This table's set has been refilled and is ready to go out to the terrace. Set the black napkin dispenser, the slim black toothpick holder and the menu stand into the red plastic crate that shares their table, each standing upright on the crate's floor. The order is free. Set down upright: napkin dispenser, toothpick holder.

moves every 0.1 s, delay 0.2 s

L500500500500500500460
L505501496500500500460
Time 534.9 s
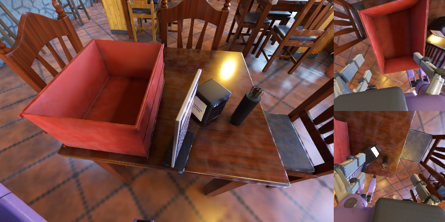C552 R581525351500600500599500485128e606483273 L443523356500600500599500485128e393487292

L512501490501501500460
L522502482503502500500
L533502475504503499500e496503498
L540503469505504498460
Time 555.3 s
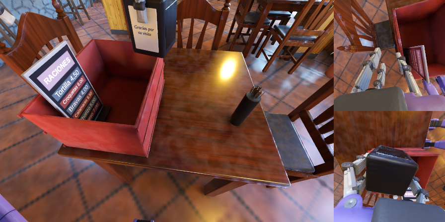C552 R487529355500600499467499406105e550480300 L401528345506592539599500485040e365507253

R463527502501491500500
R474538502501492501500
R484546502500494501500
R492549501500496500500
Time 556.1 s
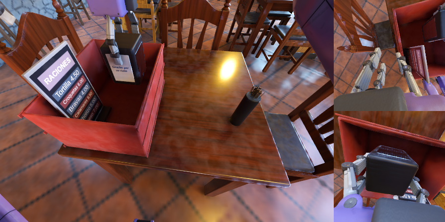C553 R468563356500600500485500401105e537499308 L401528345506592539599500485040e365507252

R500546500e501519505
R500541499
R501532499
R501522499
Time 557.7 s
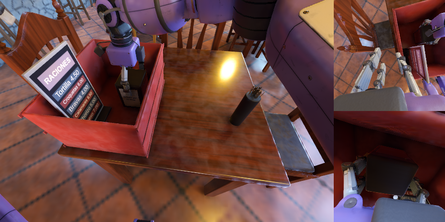C552 R468591356500600500485500401105e538512312 L401528345506592539599500485040e365507253

hold
hold
hold
hold
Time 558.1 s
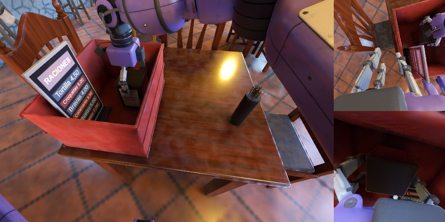C552 R468592356500600500485500401128e538513312 L401528345506592539599500485040e365507252

hold
R500490500
R500479500
R501465499
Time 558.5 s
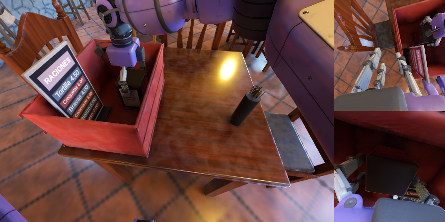C553 R468590356500600500485500401128e538512312 L401528345506592539599500485040e365507252

R504456498
R511450497
R519451495
R530457493e529471491
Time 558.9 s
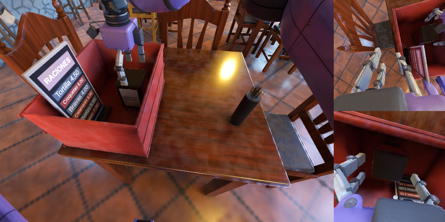C552 R470572355500600500485500401128e541502310 L401528345506592539599500485040e365507252

R538464490500500500461
R545472488
R549479487
R551487487
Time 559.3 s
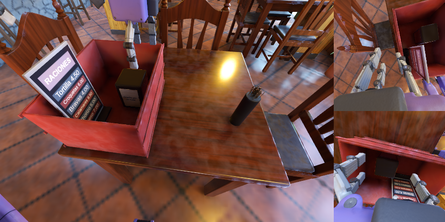C552 R486556351499600501485501401126e557491305 L401528345506592539599500485040e365507252

R552493486
R554498485e547495481
R554500485
R554501486
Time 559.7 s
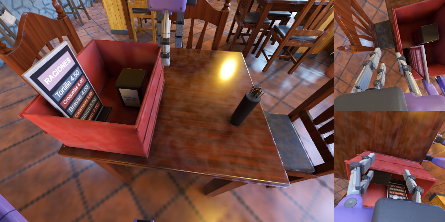C553 R508552345499600501485501401089e579488297 L401528345506592539599500485040e365507252

R554502486
R554503486
R554503486e538504471
R553504486e535505470
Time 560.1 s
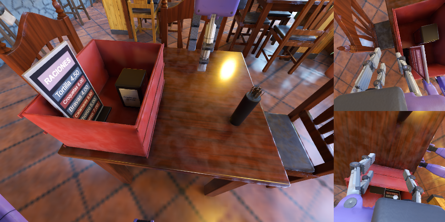C552 R532552338499600501485501401089e599490286 L401528345506592539599500485040e365507252

R552504485e534507468
R553507485e532509467
R552509486e529509466
R546512488
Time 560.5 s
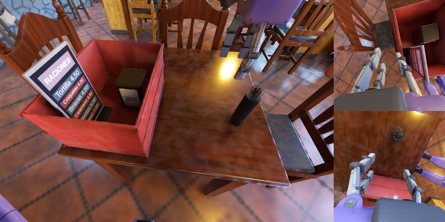C552 R555554331499600501485501401089e615493270 L401528345506592539599500485040e365507252

R537513490
R524514494
R512513497
R504508499
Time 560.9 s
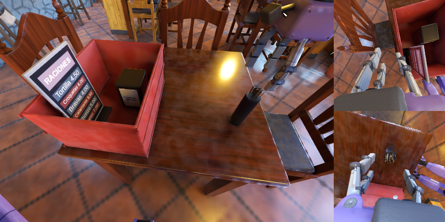C552 R571559326499600501485500401089e623497259 L401528345506592539599500485040e365507253

R501503500
R500500500
hold
R500501500500500500491
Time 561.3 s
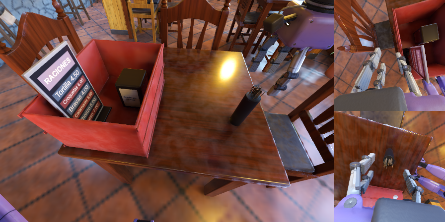C552 R572562326500600500485500401089e624498259 L401528345506592539599500485040e365507252

R500509500
R500519500
R500533500
R500543501
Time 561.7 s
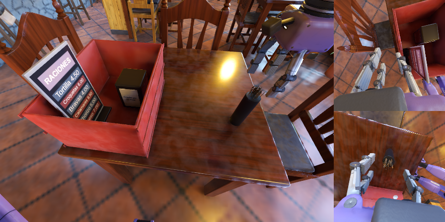C552 R572566326500600500485500401085e624500259 L401528345506592539599500485040e365507252

R500545500e500509506
R500540500500500500480
R500528500
R500519499
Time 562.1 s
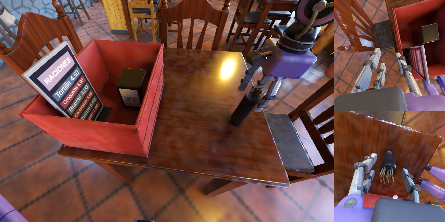C552 R572584326500600500485500401072e624504262 L401528345506592539599500485040e365507252

R500509500
hold
hold
R500500500500500500460
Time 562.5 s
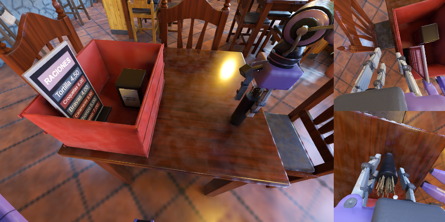C552 R572590326500600500485500401060e624506263 L401528345506592539599500485040e365507252

R500500500500500500460
R500500500500500500460
hold
hold
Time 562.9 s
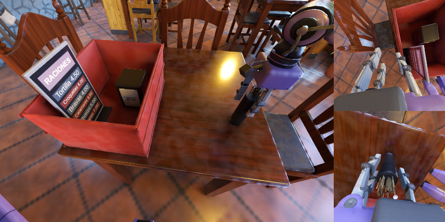C552 R572590326500600500485500401060e624506263 L401528345506592539599500485040e365507252

R500500500500500500460
R500500500500500500460
hold
hold
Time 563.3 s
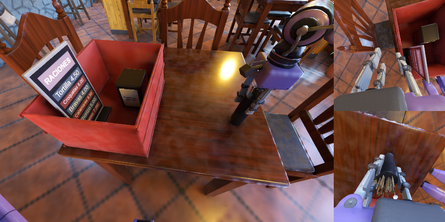C552 R572589326500600500485500401040e624506263 L401528345506592539599500485040e365507252

hold
hold
hold
R500493500
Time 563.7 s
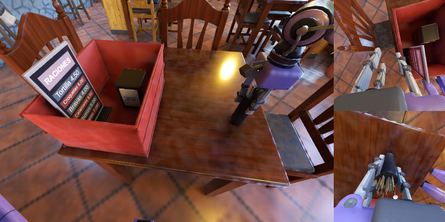C552 R572589326500600500485500401040e624506263 L401528345506592539599500485040e365507252

R500485500
R499474500
R498466499
R495458500
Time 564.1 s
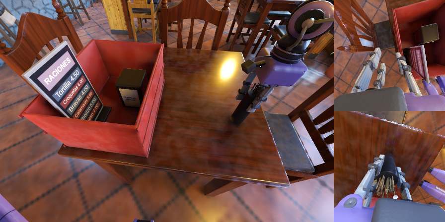C552 R572583326500600500485500401040e624504262 L401528345506592539599500485040e365507252

R491454500e495484499
R486452499e492482502
R482453498e491484505
R477457497e488484509
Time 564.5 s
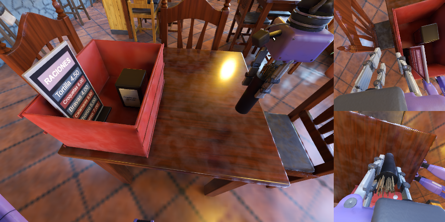C552 R568563326499600500485500401040e622498261 L401528345506592539599500485040e365507252

R472460497
R467464497
R464468497
R466475497
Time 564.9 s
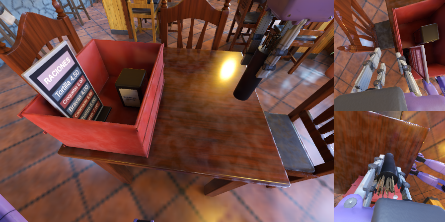C552 R556545325500600500485500401040e616491266 L401528345506592539599500485040e365507253

R471482496
R478489497e487489508
R485493498
R493496500
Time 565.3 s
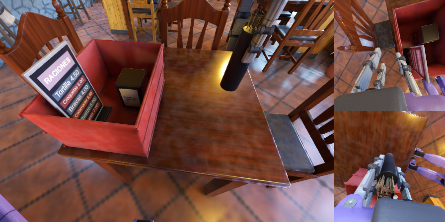C553 R544537323500600500485500401040e609485271 L401528345506592539599500485040e365507252

hold
hold
hold
R491497498
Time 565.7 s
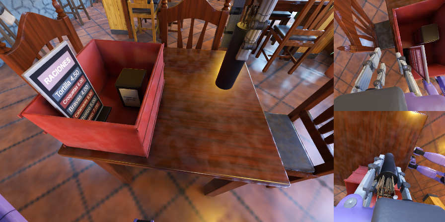C552 R542536323500600500485500401040e608484272 L401528345506592539599500485040e365507252

R481493497
R468489497
R458488496e471485517
R451489495e466485519
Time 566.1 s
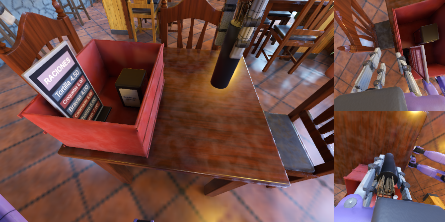C552 R534533323500600500485500401040e603482276 L401528345506592539599500485040e365507253

R449491494e465494524
R448494494e463497524
R448496494
R447498494
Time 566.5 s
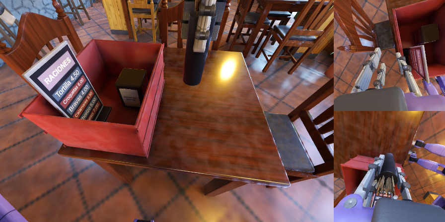C552 R512529321500600500485500401040e588478286 L401528345506592539599500485040e365507253

R447499494
R447500494
R448503494e455505517
R452514495
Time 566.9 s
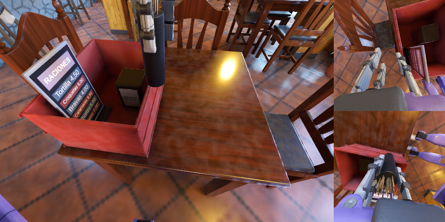C552 R488529318500600499485499401040e568475293 L401528345506592539599500485040e365507253

R458527495
R469539497
R480547498
R491551499e493519511
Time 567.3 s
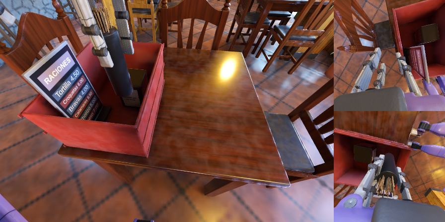C552 R470539317500600500485500401040e552481300 L401528345506592539599500485040e365507253

R498553500
R500554500
R501554500
R501550500
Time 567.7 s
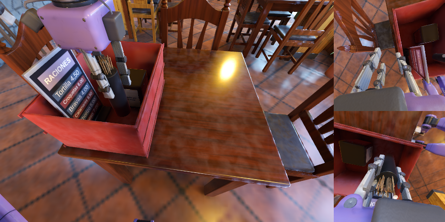C552 R467563316500600500485500401040e550490305 L401528345506592539599500485040e365507252

R501545500e496519507
R501536500
R501525500
R500516500
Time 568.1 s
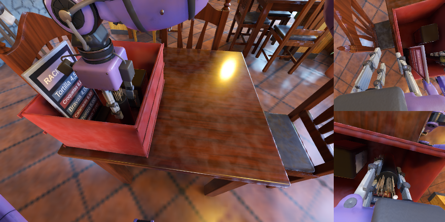C553 R467582316500600500485500401040e548499309 L401528345506592539599500485040e365507252

R500510500
hold
hold
R500500500
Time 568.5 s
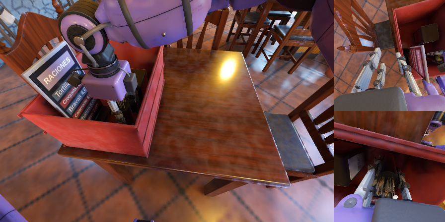C552 R467587316500600500485500401040e548502310 L401528345506592539599500485040e365507252

hold
R500500500500500500532
hold
hold
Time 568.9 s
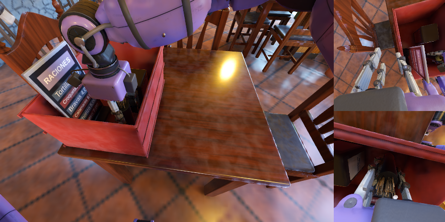C552 R467587316500600500485500401040e548502310 L401528345506592539599500485040e365507252

hold
hold
hold
hold
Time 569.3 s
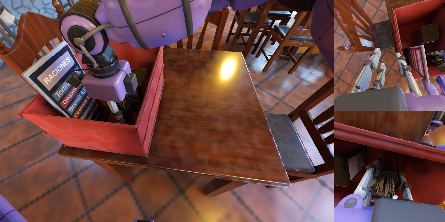C552 R467587316500600500485500401061e548502310 L401528345506592539599500485040e365507252

hold
hold
hold
R500492500
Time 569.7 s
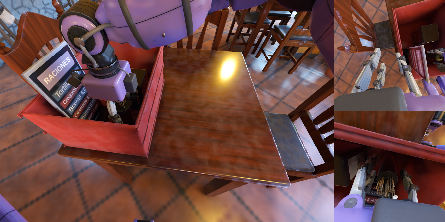C552 R467587316500600500485500401072e548502310 L401528345506592539599500485040e365507252

R500482500
R500468500
R501458500
R501452499
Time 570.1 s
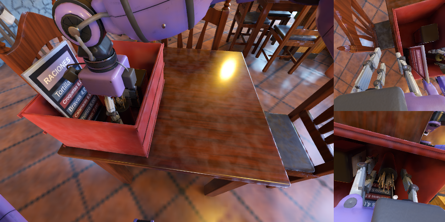C553 R467579316500600500485500401072e549498308 L401528345506592539599500485040e365507252

R502450497e503473489
R503450496
R504450494
R508452490
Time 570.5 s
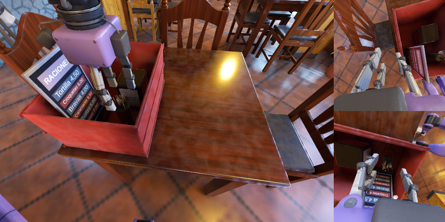C552 R468558315499600500485500401072e551488304 L401528345506592539599500485040e365507252

R512456485
R516469479
R518483476
R515494480e515504500
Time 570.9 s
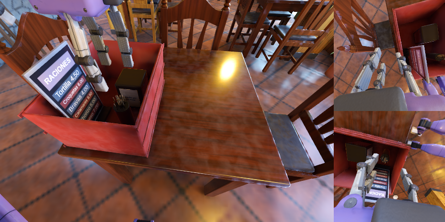C552 R473539309499600500485500401072e557479299 L401528345506592539599500485040e365507252

R511499487e509506502
R505502494e504504502
hold
hold
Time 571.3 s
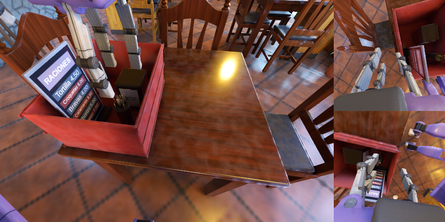C553 R477538302499600500485500401072e562480298 L401528345506592539599500485040e365507252

hold
hold
hold
hold
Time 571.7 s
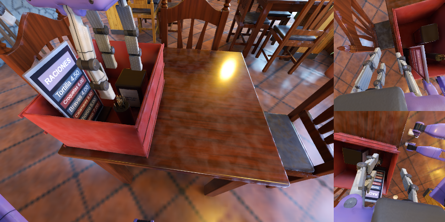C552 R477538302500600500485500401072e562480298 L401528345506592539599500485040e365507252

hold
hold
hold
hold
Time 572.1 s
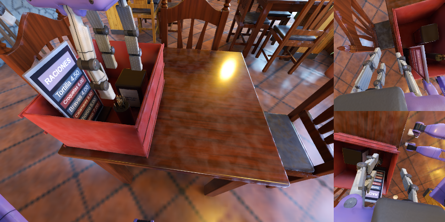C552 R477538302500600500485500401072e562480298 L401528345506592539599500485040e365507252

hold
hold
hold
hold
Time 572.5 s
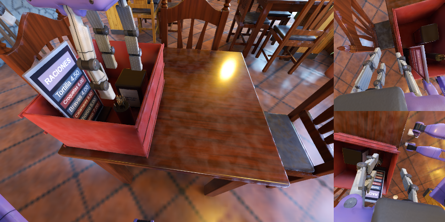C552 R477538302500600500485500401072e562480298 L401528345506592539599500485040e365507252

hold
hold
hold
hold
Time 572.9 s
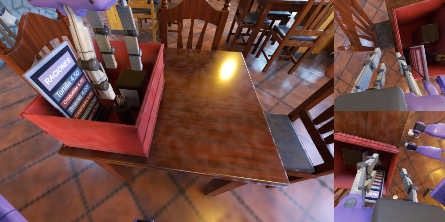C552 R477538302500600500485500401072e562480298 L401528345506592539599500485040e365507252

done
